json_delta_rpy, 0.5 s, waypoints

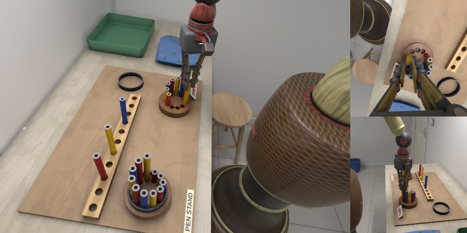R 466 -20 132, 0 1 -100, 88 47 0, 14. Camera 435 506 553, 7 -65 -75, -97 -23 10

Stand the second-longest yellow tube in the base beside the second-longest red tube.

{"arm": {"position": {"x": -0.4, "y": 0.1, "z": -0.5}, "rotation": {"roll": 0.0, "pitch": 0.1, "yaw": 0.0}, "grip": 0.22}}
